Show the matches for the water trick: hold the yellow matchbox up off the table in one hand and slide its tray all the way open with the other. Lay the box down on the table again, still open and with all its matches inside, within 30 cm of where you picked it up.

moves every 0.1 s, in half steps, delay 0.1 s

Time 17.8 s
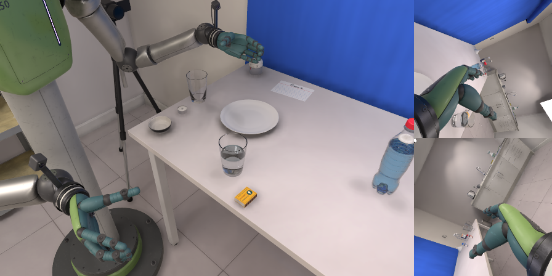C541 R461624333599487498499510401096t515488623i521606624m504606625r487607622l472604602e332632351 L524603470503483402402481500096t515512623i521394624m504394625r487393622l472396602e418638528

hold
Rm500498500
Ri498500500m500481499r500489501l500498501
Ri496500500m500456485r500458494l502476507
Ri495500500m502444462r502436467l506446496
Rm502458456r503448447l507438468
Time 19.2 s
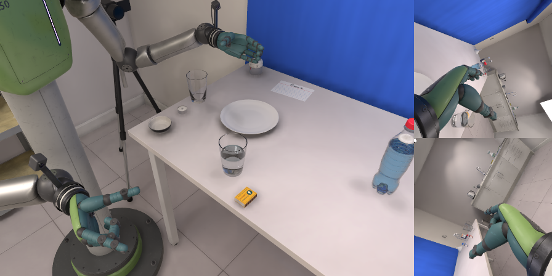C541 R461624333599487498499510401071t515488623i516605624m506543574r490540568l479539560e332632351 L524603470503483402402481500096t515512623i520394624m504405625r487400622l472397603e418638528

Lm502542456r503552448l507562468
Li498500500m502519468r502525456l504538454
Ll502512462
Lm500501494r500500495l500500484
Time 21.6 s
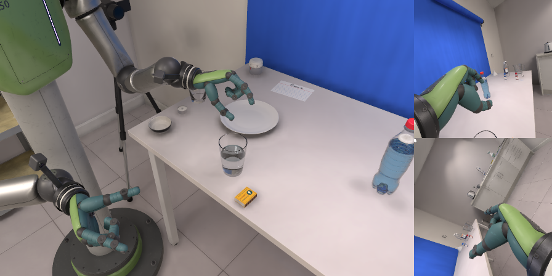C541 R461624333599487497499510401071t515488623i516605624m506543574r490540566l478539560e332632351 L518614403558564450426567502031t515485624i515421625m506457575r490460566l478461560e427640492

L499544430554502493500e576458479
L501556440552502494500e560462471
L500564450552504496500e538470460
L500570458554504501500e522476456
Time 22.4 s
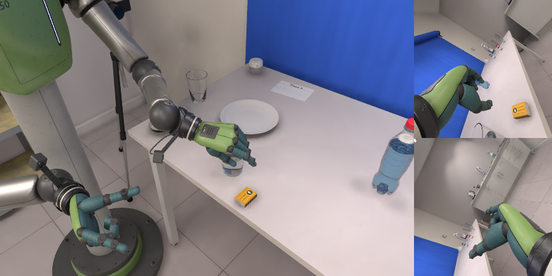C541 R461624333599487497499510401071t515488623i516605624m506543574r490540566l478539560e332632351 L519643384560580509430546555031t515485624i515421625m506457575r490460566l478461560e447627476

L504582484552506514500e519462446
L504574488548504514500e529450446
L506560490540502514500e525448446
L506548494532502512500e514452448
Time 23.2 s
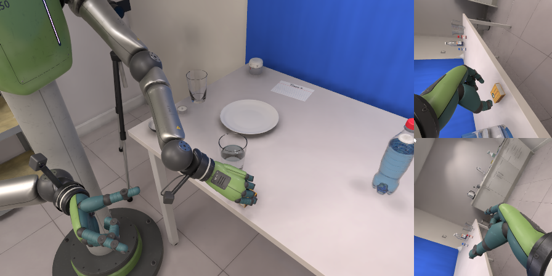C541 R461624333599487498499510401071t515488623i516605624m506543574r490540566l478539560e332632351 L520665382548573548429500570031t515485624i515421625m506457575r490460566l478461560e452610454

hold
hold
hold
L504506510e510498510
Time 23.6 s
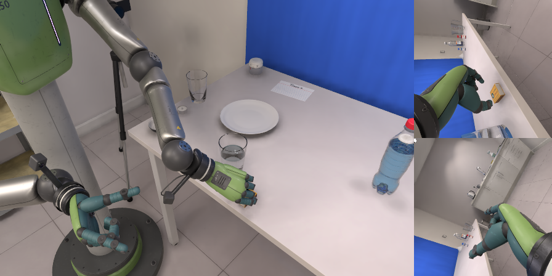C541 R461624333599487498499510401071t515488623i516605624m506543574r490540566l478539560e332632351 L520666381548573548429500571031t515485624i515421625m506457575r490460566l478461560e452610454

L508512520e518496518
L512520524e518494518
L508526520e512494512
L504526512e506496502
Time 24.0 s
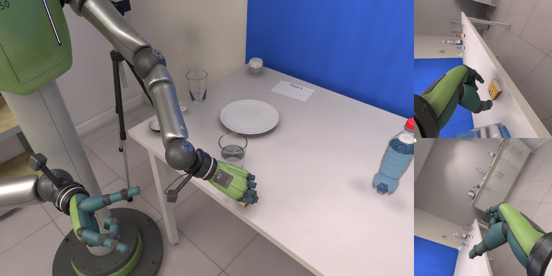C541 R461624333599487498499510401071t515488623i516605624m506543574r490540566l478539560e332632351 L522669385548573548429500570031t515485624i515421625m506457575r490460566l478461560e455609457

L502524504500500502500t500496500i500502500e498496494
L500518500t500491500i500508500e498496490
L500512500t500488500i500512500e500496494
Lt500498500i500502500
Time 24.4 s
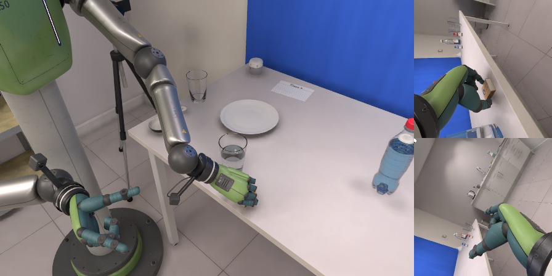C541 R461624333599487498499510401071t515488623i516605624m506543574r490540566l478539560e332632351 L522674386548573548429500570024t515480624i515425625m506457575r490460566l478461560e456608457

L500502500t500494499i500505499m500500498r500500499l501500498
Lt501490498i501509498m500500497r500500497
Li501510498m500500497l501500497
Lt501489498i501511498m500500497r500500497
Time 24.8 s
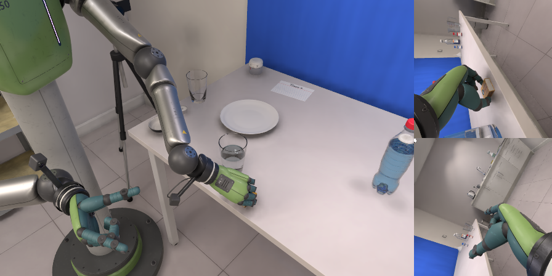C541 R461624333599487498499510401071t515488623i516605624m506543574r490540566l478539560e332632351 L522674386548574548429500570019t515476624i515429625m506457572r490460564l479461558e455608456

Lm500500497r500500497l501500497
Lm500500497
Lm500500497r500500497l500500498
Lm500500497r500499497l500500498
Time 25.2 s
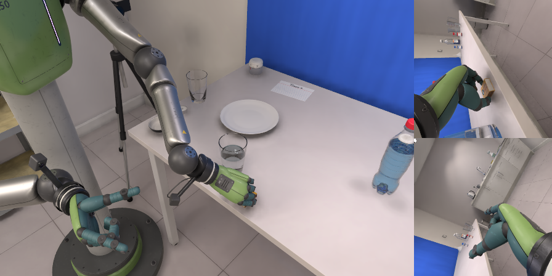C541 R461624333599487498499510401071t515488623i516605624m506543574r490540566l478539560e332632351 L522674386548574548429500570018t515476624i515429625m506456569r490460561l479461555e455608456

hold
Rt500503501i500498501 L500498500m500500497r500499498l500499498
R502498502498496502500t500508501i500492501 L500488500
R506496504498490502500t500511501i500489501 L500476500e518488512
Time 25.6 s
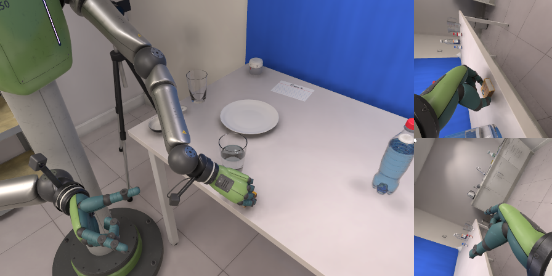C541 R462624333599487498499510401069t515489623i516604624m506543574r490540566l478539560e332632351 L522674386548574548429500570018t515476624i515429625m506456565r490459558l479460553e456608456

R510494508496486504500t500512501i500488501 L500462500498508506500t501489497m500499498r500499499l500499499
R512492512494484504500t500512500i500487500 L502450500496516512500
R516490516494482504500t500512500i500487500 L502438504496524516500
R520490518496482504500t500511500i500488500 L500428504496530518500r499499499l500499499
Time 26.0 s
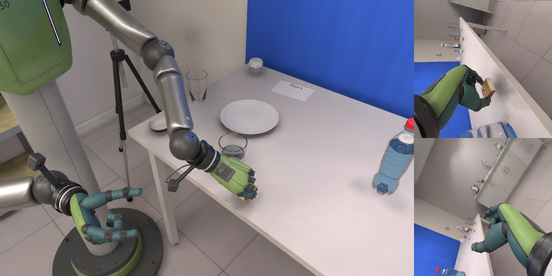C541 R464622336599490509510507401046t515504625i516588625m506543574r490540566l478539560e331629346 L522665386547577543435497576019t515476624i515429625m506456563r490459557l478459552e461605463

R522488520496484504500t500510500i500495500 L500428504494532518500
R522486520494484504500t500504500i500495500 L500430504494534518500e539466556
R522488520496482504500t500502500 L500434504494534516500e536462552
R522488520496482504500t500502500 L498438504494534516500
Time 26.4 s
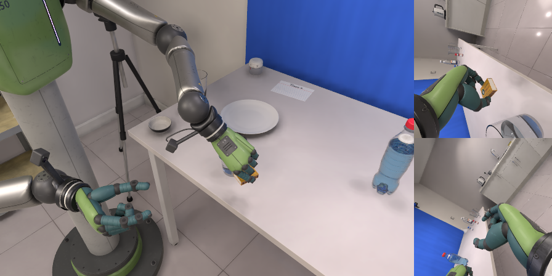C541 R469620341597494524524503403031t515514625i516578625m506543574r490540566l478539560e335625340 L522648387546585526460493591019t515476624i515429625m506455563r490458556l478458551e472597479

R522488522494482504500t500506499i500493499m500500499r500500499l501500499 L496442506494534516500
R522488522494484504500t500501500i499500500m501500500r501500500l501500500 L494444508494534514500
R522486522496484504500t500501500m500500501r501500500 L494446508492536512500
R522486520496482504500t500499500m500500501r500500501 L490454510492536510500
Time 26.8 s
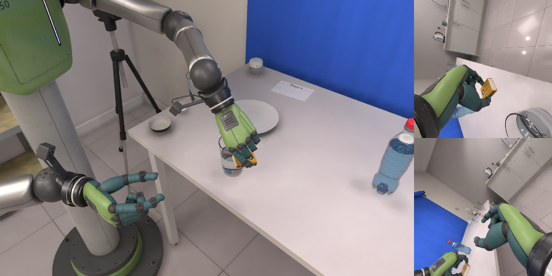C541 R473617346594497535535501406026t515517624i515575625m506543574r490540566l479539559e337623336 L520637387542590512483495598019t515476624i515429625m506455563r490458556l478458551e476593486

R522488520496482504500 L488456510492534510500
R522488522494482504500 L488460512492534508500
R522488522494482504500 L486464512492536506500
R524488522496482504500 L486468512492536506500
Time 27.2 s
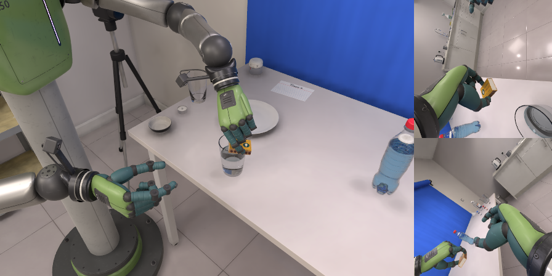C541 R478614352587502549549498413028t515517624i515577625m506543574r490540566l479539560e344617329 L517626390537593494513501599019t515476624i515429625m506455563r490458556l478458551e478588495

R524488520496484502500 L486472512492536506500
R522486522496482502500 L486474514490536504500
R522486524496482504500 L486476514490536502500
R522488522494482504500 L484480512490538500500
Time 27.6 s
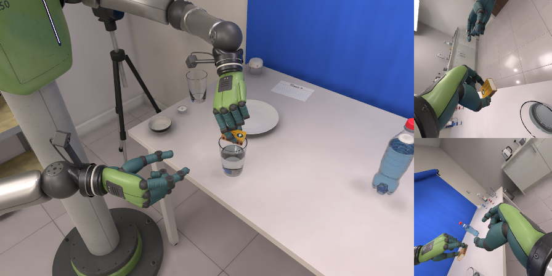C541 R483612357581505559559497419028t515517624i515577625m506543574r490540566l479539560e348613326 L514621391532593480536508593019t515476624i515429625m506455563r490458556l478458551e478588499

R522490520494482502500 L488482510490536500500
R522488522496482502500e534466478 L490484510488536498500
R524488524496484502500e538460474 L490484510488536496500
R522488524496484502500e536460478 L490488510488534496500
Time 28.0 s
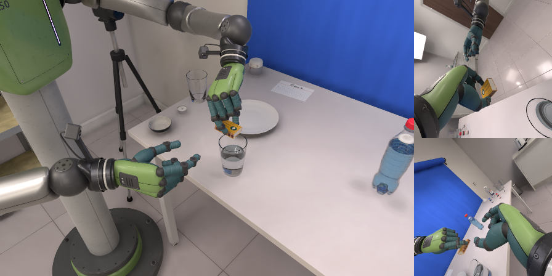C541 R488609363571509569570495429028t515517624i515577625m506543574r490540566l479539560e357605320 L511616393524589462563515576019t515476624i515429625m506455563r490458556l478458551e478590500

R522490524496482504500 L490490508488534496500
R522490524496482504500 L492490508486536494500t500490498r500499500
R520490526496482502500e536470488 L494490506486534492500
R518492528496482502500 L494492506486532492500
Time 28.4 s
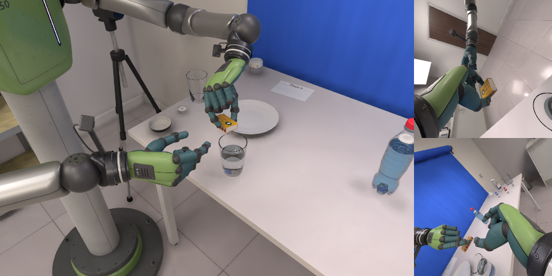C541 R492608368563512577578495437028t515517624i515577625m506543574r490540566l479539560e363599317 L509614394518584449580518558019t515476624i515429625m506455563r490457556l478458551e477591499

R518494528496482502500 L496494506486532490500
R518496530496482502500 L496496506484532488500
R514498532496482502500 L496496506484532488500
R512500532496482502500 L496496506484532488500e502494486
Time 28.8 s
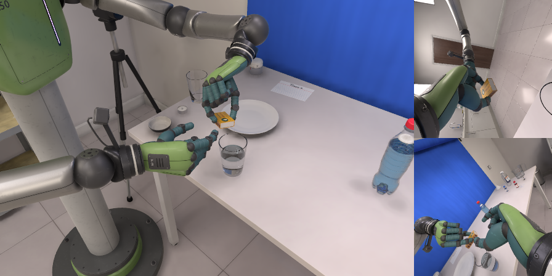C541 R495607376550515585587494450028t515517624i515577625m506543574r490540566l479539560e372595317 L507612395509576435594516531019t515476624i515429625m506455563r490457556l478458551e477592495

R510504530496482502500 L496494506482530486500e502492488
R506504532496482502500e524500506 L496494506482528486500
R504504526496484502500e520504508 L496494504482528486500
R504504522496484502500e518508510 L496494504482528486500
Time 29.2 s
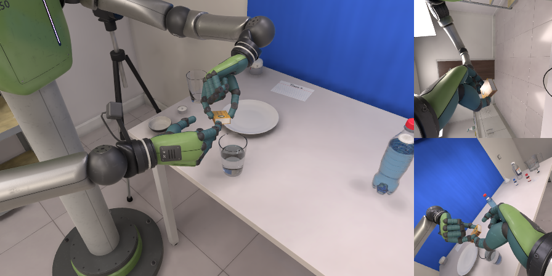C541 R496607382539518590592494461028t515517624i515577625m506543574r490540566l479539560e376594318 L506611396502567425599509511019t515476624i515429625m506455563r490457556l478458551e477592494

R504504516498486502500 L496494504484522486500
R502502510498488502500 L496494504488516488500
R500500504 L498498502494510494500
R500500500500498500500
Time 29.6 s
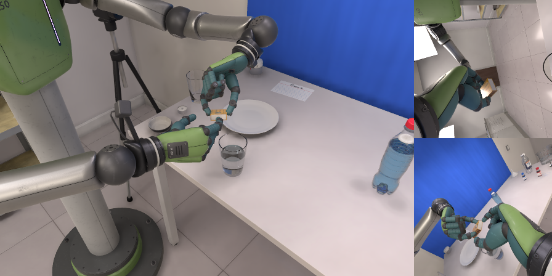C541 R497608385530520593595495471028t515517624i515577625m506543574r490540566l479539560e379596320 L505609397496558419600500495019t515476624i515429625m506455563r490457556l478458551e477591492

L500500500
hold
hold
L500498500506498500500
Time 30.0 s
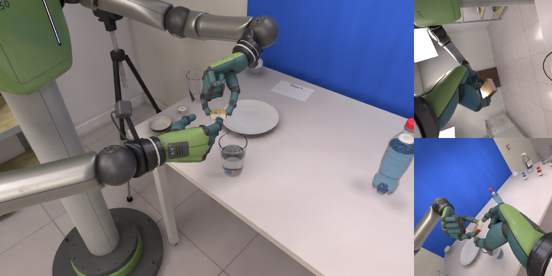C541 R496608385529520593596495471028t515517624i515577625m506543574r490540566l479539560e379596320 L505609397495558419600500494019t515476624i515429625m506455563r490457556l478458551e477591492

L500494498512498500500
L500492496518498498500
R500500500 L500494496520498498500
L500494496518498500500
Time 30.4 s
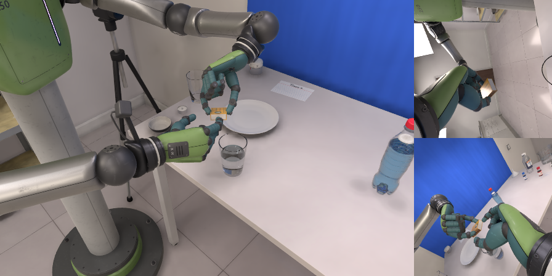C541 R496608385530520593596495471028t515517624i515577625m506543574r490540566l479539560e379596320 L505608396497566425600500496019t515476624i515429625m506455563r490457556l478458551e478589490

L498496498514498500500
L500496500508498498500
hold
L500500500
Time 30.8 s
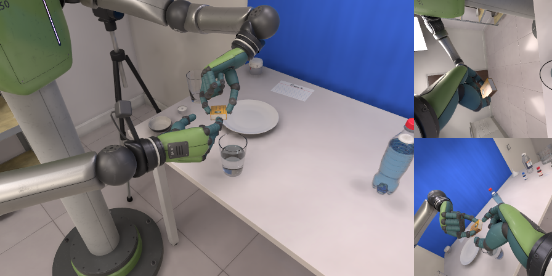C541 R496608385530520593596495471028t515517624i515577625m506543574r490540566l479539560e379596320 L505608396498572431600500497019t515476624i515429625m506455563r490457556l478458551e479585488

hold
R500502502
R502508510498496498500
R502512518496492496500
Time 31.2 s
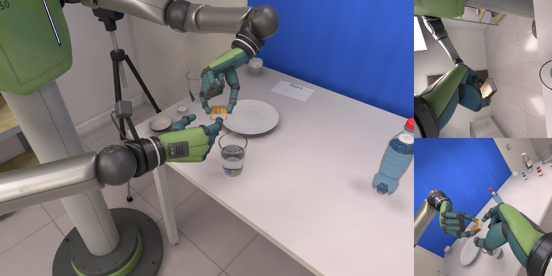C541 R497608386529520593596495471028t515517624i515577625m506543574r490540566l479539560e379596320 L505608396498572431600500497019t515476624i515429625m506455563r490457556l478458551e479585488

R502510520
R502506518
R500504520500498500500
R500504522
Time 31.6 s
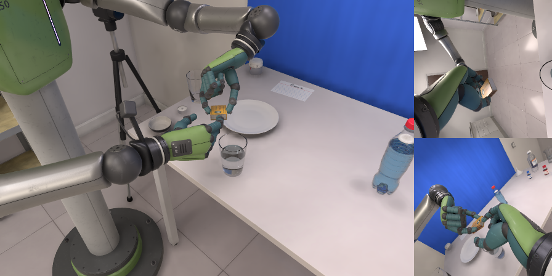C541 R497610390526521594596493475028t515517624i515577625m506543574r490540566l479539560e381599322 L505608396498572431600500497019t515476624i515429625m506455563r490457556l478458551e479585488

R500504518
R502502510
R500500500
R500498492
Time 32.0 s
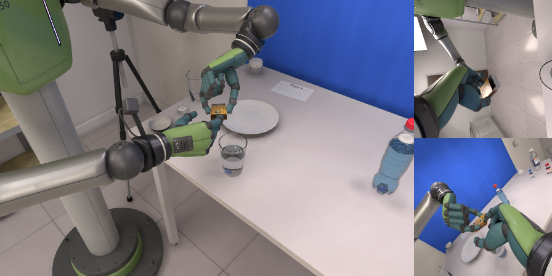C541 R497611393526521594597493475028t515517624i515577625m506543574r490540566l479539560e382599323 L505608396498572431600500497019t515476624i515429625m506455563r490457556l478458551e479585488

R500496478
R500496470
R500506472508498500500i501500500
R504520482516494500500
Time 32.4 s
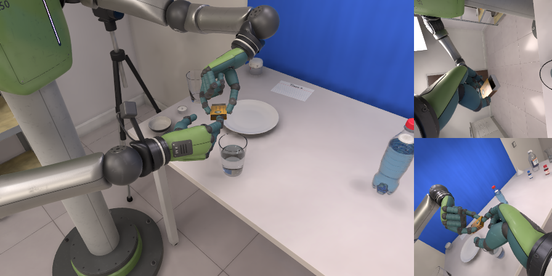C541 R497611388525519595597493476028t515517624i515577625m506543574r490540566l479539560e380601323 L505608396498572431600500497019t514476624i515429625m506455563r490457556l478458551e479585488

R510530494524490498500
R516534504528488498500i499500500e517572564
R522532520530488498500i499500500e529568576
R526526536528488498500e537560582
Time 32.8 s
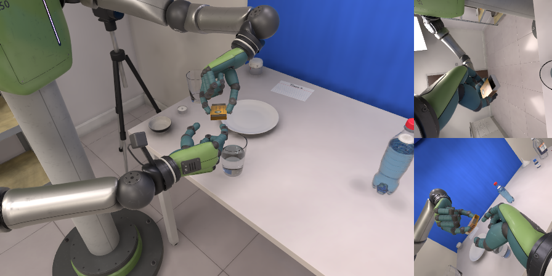C541 R499616388518503598598496482028t515517624i515577625m506543574r490540566l479539560e382612332 L505608396498572431600500497019t514476624i515429625m506455563r490457556l478458551e479585488

R524522548528488498500e539552586
R522518552530488498500e539540584
R516510550530486500500e537530576
R512500542528486500500e531520566
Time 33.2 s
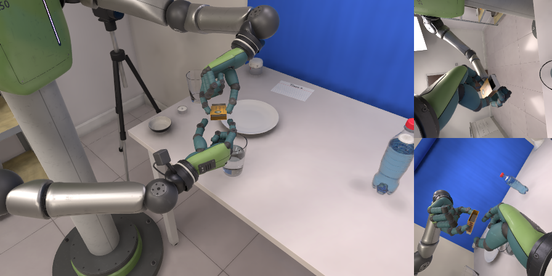C541 R504619398508480598600498491028t515517624i515577625m506543574r490540566l479539560e391624350 L505608396498572431600500497019t514476624i515429625m506455563r490457556l478458551e479585488

R508490528522490498500e524510546
R504482514516492498500
R500482506510496500500
R500486504
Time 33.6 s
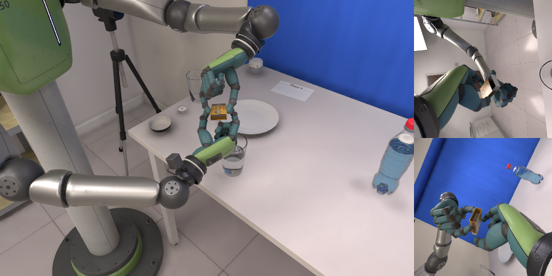C541 R505616403501466594600498498028t515517624i515577625m506543574r490540566l479539560e396626361 L505608396498572431600500497019t514476624i515429625m506455563r490457556l478458551e479585488

R500492502500500500500
hold
R500500500
hold
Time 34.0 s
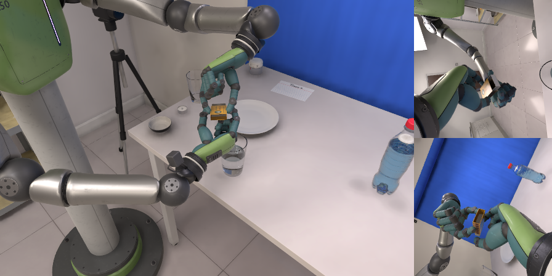C541 R505615404501465594600498498028t515517624i515577625m506543574r490540566l479539560e396626361 L505608396498572431600500497019t514476624i515429625m506455563r490457556l478458551e479585488

Rt500503500i500497500
R500500502t500508500i500491500
R498498504t500502500i500498500r500500499
Rt500506499i501494499m500500497r500500497l500500498
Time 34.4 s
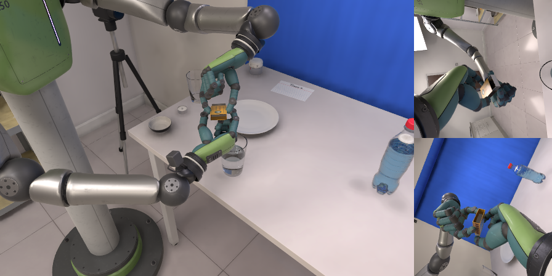C541 R505615404501465594600498498021t515521624i515572625m506543574r490540566l479539560e396626361 L505608396498572431600500497019t514476624i515429625m506455563r490457556l478458551e479585488

R500500500t500502500i500496500m500501500r500500499l500499500
Rt500503500r500500501
Rt500499500i500501500m500500501l500500501
R500502506t500504499i501496499m500500499r500500499l500501499
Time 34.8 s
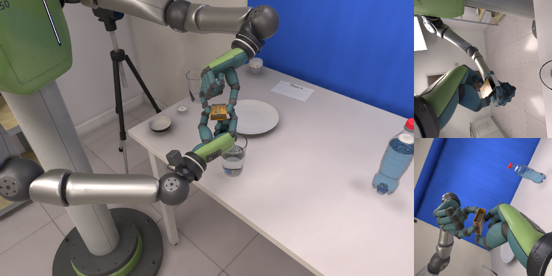C541 R505614404501465594600498498019t515523624i515570626m506544574r490540566l479539559e396626361 L505608396498572431600500497019t515476624i515429625m506455563r490457556l478458551e479585488

R500504514m500500497r500500497l501500497
R500506522t500505499i500495499l501500497
R502506526t500504500i500495499m500500497r500500497
R502506524m500500497r500500497l500500498
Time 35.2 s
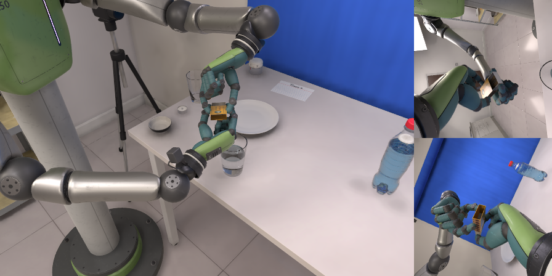C541 R505615407501465594600498498018t515524624i515570625m506544571r490540563l479539557e396627362 L505608396498572431600500497019t514476624i515429625m506455563r490457556l478458551e479585488

R500506522m500500497
R500504516t500505499m500500497r500501498l500501498
R500502510t500504499
R500502504t500501500i500499500m500500501r500500501l500500501
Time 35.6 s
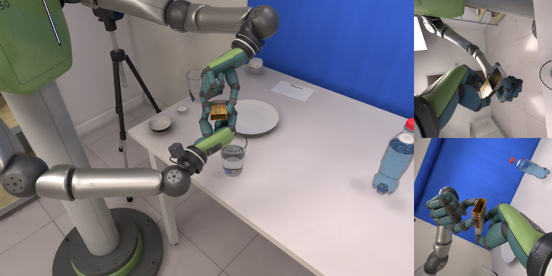C541 R505616412501465594600498498018t515524624i515570625m506544567r490540560l479540554e396628365 L505608396498572431600500497019t515476624i515429625m506455563r490457556l478458551e479585488

Rt500499500i500501500
Rt500498500i500502500
R500500502t500498500i500502500
Rt500497500i500502500
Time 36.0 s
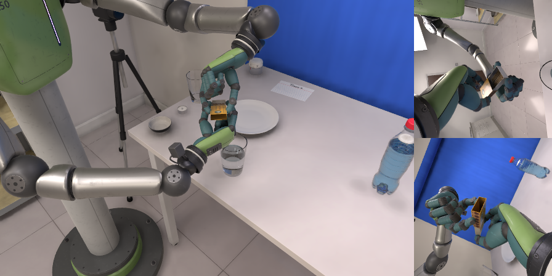C541 R505617412501465594600498498020t515522624i515571625m506544569r490540562l479539556e396628365 L505608396498572431600500497019t515476624i515429625m506455563r490457556l478458551e479585488

Ri500502500m500500502r500500501l500500501
Rt500498500i500502500m500500503r500500502l500500502
Rm500500504
Ri500501500r500500502l500500502
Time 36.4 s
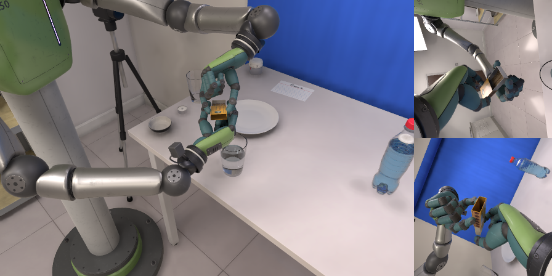C541 R505616412501465594600498498024t515520624i515574625m506544571r491540563l478539557e396628365 L505608396498572431600500497019t515476624i515429625m506455563r490457556l478458551e479585488

Rt500499500m500500502r500500502
Rl500500502
Rm500500501l501500501
R500502498t500497500i500503500r500500501
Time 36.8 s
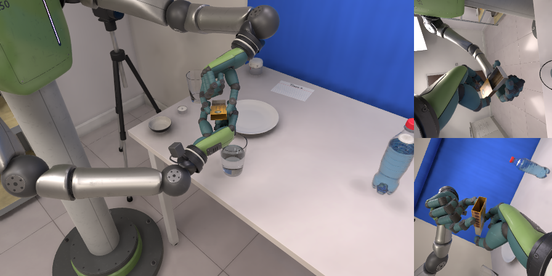C541 R505616412501465594600498498025t515519624i515575625m506544573r491540565l478539559e396628365 L505608396498572431600500497019t515476624i515429625m506455563r490457556l478458551e479585488

R500514494
R500528484
R498530462492502502500
R499520438484504502500
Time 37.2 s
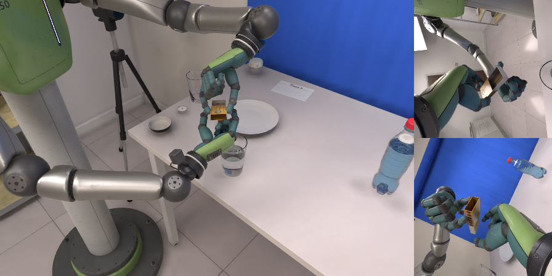C541 R505621409501466594600498498029t515516624i515577625m506544574r491540566l479539559e397628366 L505608396498572431600500497019t515476624i515429625m506455563r490457556l478458551e479585488

R497500418478506502500e485478436
R497484410474508504500e479470422 L500500502
R491472406472510504500e471466418 L494506510504494502500
R483468408472510504500 L486512520506488504500
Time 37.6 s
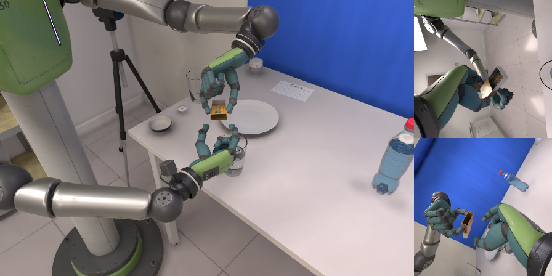C541 R504621391507483598600500493029t515516624i515577625m506544574r491540566l479539559e394624354 L505608397499572431600500498019t515476624i515429625m506455563r490457556l478458551e479585488

R465468418472508504500 L480518530508484504500i502512498
R447468429472508504500 L476522538510482504500
R433472447472510504500 L468530548510482506500e489524576
R428476467472510504500 L463536556508480506500
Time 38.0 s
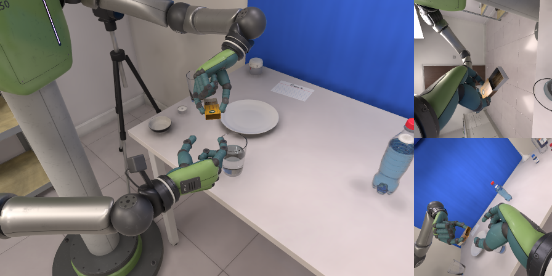C541 R495615374514504599599500486029t515516624i515577625m506544574r491540566l479539559e382616336 L500612404505577436599503510019t514476624i516429625m506455563r490457556l478458551e478590499

R438482481476506504500 L461546564508480504500
R454488490484504502500e450462460 L459554564508480504500
R476494496492502502500e474476478 L463568558508480504500
L468578550508480504500
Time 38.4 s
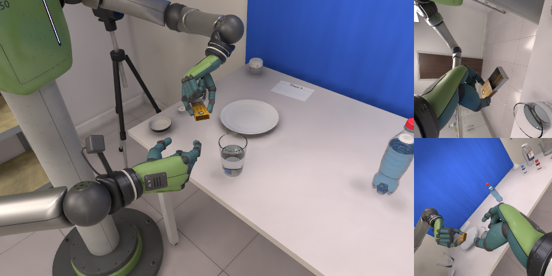C541 R484612370519520596598500480029t515516624i515577625m506544574r491540566l479539559e367608324 L492623418512581443596505526019t514476624i516429625m506455563r490457556l478458551e472596518

L478588536508480502500
L484596524508478502500
L488596512506478502500
L494596506506480502500e478524510
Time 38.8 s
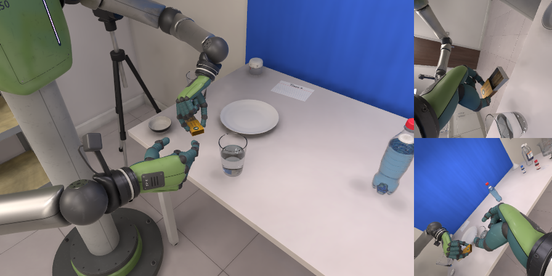C541 R483612370519520596598501481029t515516624i515577625m506544574r491540566l479539559e366607323 L487646425520585451590504544019t514476624i516429625m506455563r490457556l478458551e463605530

L498592502508480500500
L498582500506478500500
L498568498504482500500t502490498
L498558498504486500500
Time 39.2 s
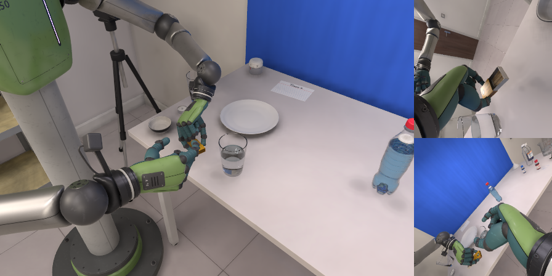C541 R483612370519520596598501481029t515516624i515577625m506544574r491540566l479539559e366607323 L487663426525587457583503556019t514476624i516429625m506455563r490457556l478458551e460608530

L498546500
L498536502
L500522500
L500512498
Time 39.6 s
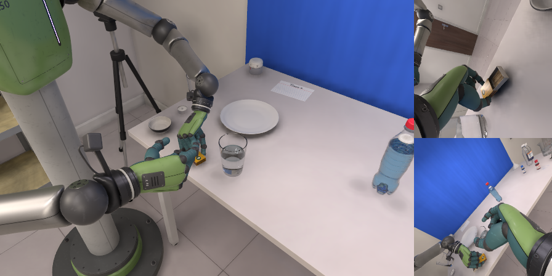C541 R483612370519520596598501481029t515516624i515577625m506544574r491540566l479539559e366607323 L487673425527587460580502559019t516477624i516430625m506455563r490457556l478458551e457613529

hold
hold
hold
L500502500t500495499i500506499
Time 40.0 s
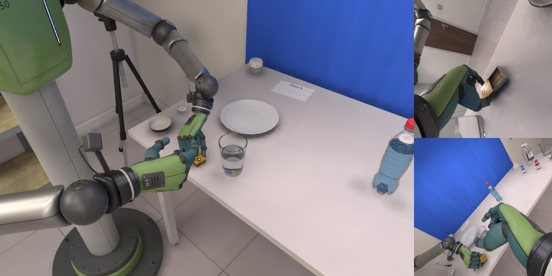C541 R483612370519520596598501481029t515516624i515577625m506544574r491540566l479539559e366607323 L487673425527587460581502559019t516477624i516430625m506455563r490457556l478458551e457613529

Lt500501500i500501500
Li500499500
L500498502t500501500i500498500
L502492502t500502500i500498500
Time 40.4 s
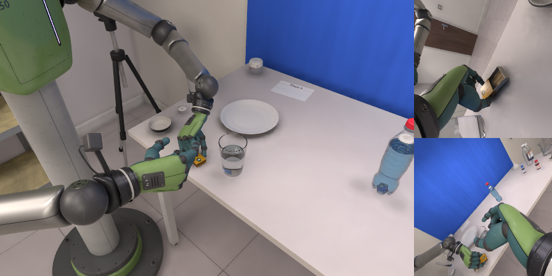C541 R483612370519520596598501481029t515516624i515577625m506544574r491540566l479539559e366607323 L487673425527587460581502559021t515478624i516428625m506455563r490457556l478458551e457613528

L502484500t500503500i500497500
L504468502t500508500i500492500m500501504r500502503l500501503
L502450506t500512500i500488500m500501507r500503504
L498432512m500501509r500502506l501502506
